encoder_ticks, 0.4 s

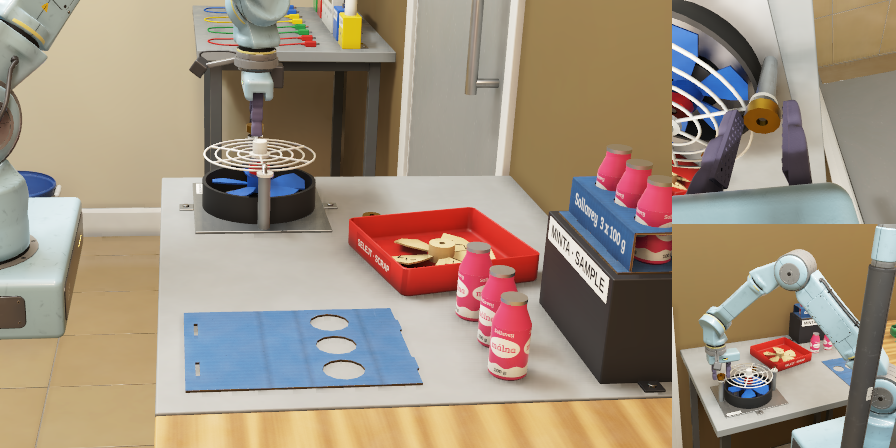R joints -44 38 -1 97 -12 52 29, 449 369 106, -1 1 -100, 0 100 1, 35. Torso joints 517. Base. Camera 319 -1387 572, 14 93 -34, 99 -14 4
1550,2485,2041,3153,1907,2639,2376,35,517,0,0,2048

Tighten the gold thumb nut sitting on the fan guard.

1652,2472,2196,3193,1775,2619,1914,35,517,0,0,2048
